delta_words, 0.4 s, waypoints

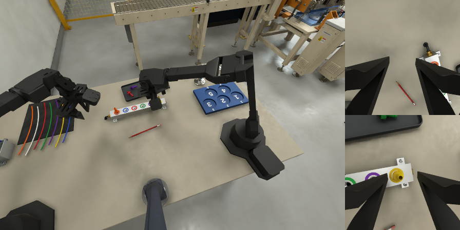R -74 570 520, 16 91 37, 95 -24 18, 43. L -368 506 355, 1 100 0, 14 0 99, 38. Camera 657, 0 82 57, 100 0 0

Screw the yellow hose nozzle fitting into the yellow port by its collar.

R right 2 down 2 away 2 tipnear 17 ccw 25 tipright 1 L right 0 tipaway 0
